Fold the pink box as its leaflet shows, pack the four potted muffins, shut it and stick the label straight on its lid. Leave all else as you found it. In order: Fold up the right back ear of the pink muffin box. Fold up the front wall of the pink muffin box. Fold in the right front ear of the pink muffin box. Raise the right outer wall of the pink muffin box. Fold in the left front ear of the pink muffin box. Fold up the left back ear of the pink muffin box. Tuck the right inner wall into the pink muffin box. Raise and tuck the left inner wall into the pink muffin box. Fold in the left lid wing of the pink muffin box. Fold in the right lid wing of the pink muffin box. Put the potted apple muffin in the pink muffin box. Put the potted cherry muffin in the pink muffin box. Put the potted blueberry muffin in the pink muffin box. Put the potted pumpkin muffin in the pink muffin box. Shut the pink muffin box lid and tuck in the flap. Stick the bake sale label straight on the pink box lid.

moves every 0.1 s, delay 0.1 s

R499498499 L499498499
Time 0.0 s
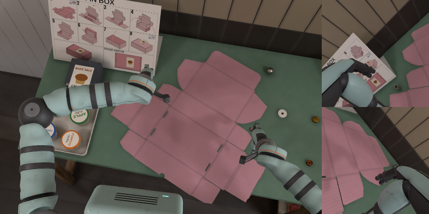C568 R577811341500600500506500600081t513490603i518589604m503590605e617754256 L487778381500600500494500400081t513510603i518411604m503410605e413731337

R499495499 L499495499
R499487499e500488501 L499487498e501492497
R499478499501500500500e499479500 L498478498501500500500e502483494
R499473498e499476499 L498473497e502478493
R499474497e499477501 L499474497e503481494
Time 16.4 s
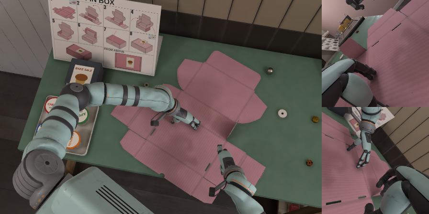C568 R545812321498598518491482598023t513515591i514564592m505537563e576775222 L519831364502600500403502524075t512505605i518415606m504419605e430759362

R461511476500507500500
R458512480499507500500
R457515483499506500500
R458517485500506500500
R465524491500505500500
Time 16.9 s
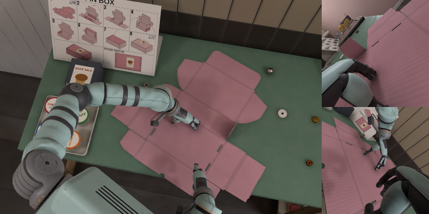C568 R523819308501598518503482598023t513515591i514564592m505537563e555791213 L519831364502600500403502524075t512505605i518415606m504419605e431759362

R475535500
R487534504 L496512500
R496524504
R501513504
R502504504
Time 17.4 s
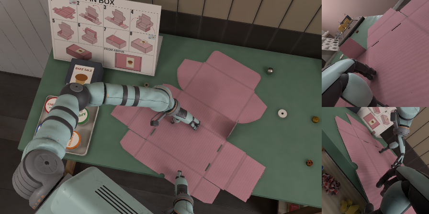C568 R513834307501598518506482598023t513515591i514564592m505537563e547794212 L519831364502600500403501524075t512504605i518415606m504419605e430759362

R504500506
R507500510e507499510
R506500510e506499509
R503499506e502500505
R501498503e501500502
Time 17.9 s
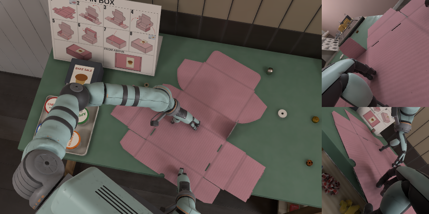C568 R515835310501598518506482598025t515513591i514564592m505537563e549794215 L519831364501600500403501524075t512504605i518415606m504419605e430759362

R501497503t498503499
R501496503t498503499
R501494503 L496513500
R501491503t498504499
R502489503
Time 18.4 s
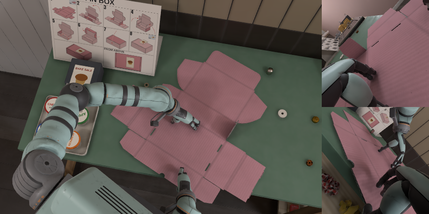C568 R516833310501598518506482598025t515513591i514564592m505537563e549794215 L519831364501600500403501524075t512504605i518415606m503419605e430759363

R503486505t498505498
R504482507
R505479509
R506480511t497505498
R502486505t497505498
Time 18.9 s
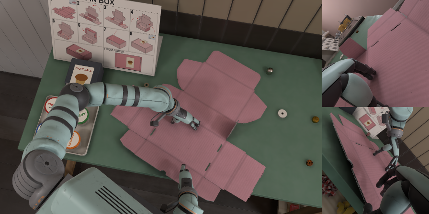C568 R517824312501598518506482598024t515514591i514564592m505537563e550794218 L519831364501600500403501524075t512504605i518415606m503419605e430759363

R494494494
R489509486t498505498e494501486 L496513500
R488527483t500501500e493500483
R492530489t501498501e494500487
R497521497t502497501e498500495
